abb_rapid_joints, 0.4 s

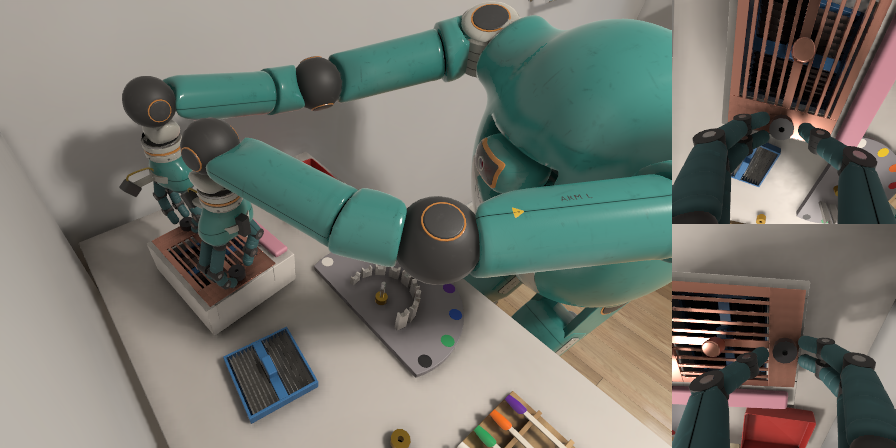R joints 91 31 -33 45 53 -103 81, 662 -191 101, 0 0 -100, 53 -85 0, 32, tips 0 -25 145, 12 24 147, -12 24 146. L joints 104 14 -58 46 -108 95 -92, 592 -49 101, 0 0 -100, -80 -60 0, 31, tips 0 25 145, 12 -24 147, -12 -24 147. Torso joints 427. Base. Camera 589 418 629, -24 -68 -69, -95 32 2
T_ROB_R: MoveAbsJ [91.4,30.7,-32.5,45.3,53.0,-103.3,80.8], vmax, fine, tool0;
T_ROB_R: g_MoveTo 31.9;
T_ROB_R: Set_thumb [0.0,-25.2,145.1];
T_ROB_R: Set_index [11.5,23.8,146.6];
T_ROB_R: Set_middle [-11.5,23.6,146.4];
T_ROB_L: MoveAbsJ [103.6,13.7,-57.8,46.0,-107.6,95.5,-91.8], vmax, fine, tool0;
T_ROB_L: g_MoveTo 31.1;
T_ROB_L: Set_thumb [0.0,24.5,145.5];
T_ROB_L: Set_index [11.5,-23.8,146.8];
T_ROB_L: Set_middle [-11.5,-23.6,146.5];
Set_torso [427.2];
Set_base [0.0,0.0,0.0];

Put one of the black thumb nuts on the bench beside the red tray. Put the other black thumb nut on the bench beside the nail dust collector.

T_ROB_R: MoveAbsJ [90.5,29.1,-28.3,44.6,48.8,-104.2,124.0], vmax, fine, tool0;
T_ROB_R: g_MoveTo 22.0;
T_ROB_R: Set_thumb [0.0,-20.2,145.1];
T_ROB_R: Set_index [11.5,17.4,146.6];
T_ROB_R: Set_middle [-11.5,17.4,146.4];
T_ROB_L: MoveAbsJ [104.3,14.5,-61.1,46.2,-104.3,93.9,-136.3], vmax, fine, tool0;
T_ROB_L: g_MoveTo 19.7;
T_ROB_L: Set_thumb [0.0,17.9,145.5];
T_ROB_L: Set_index [11.5,-17.0,146.8];
T_ROB_L: Set_middle [-11.5,-17.4,146.5];
Set_torso [428.2];
Set_base [-0.1,0.0,0.0];
